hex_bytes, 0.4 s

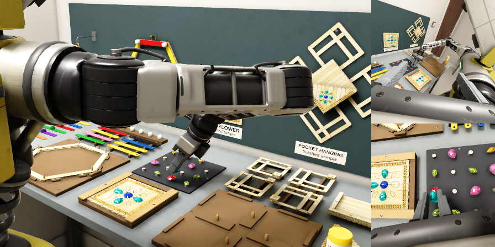R -19 433 914, -46 86 22, 43 0 90, 19. L -476 54 834, 97 22 -7, -5 -12 -99, 110. Base. Camera 1288, 1 32 95, 100 -2 0

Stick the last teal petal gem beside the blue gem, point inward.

8DA651894AFD7FC2EEE24800800800800800800000800800800
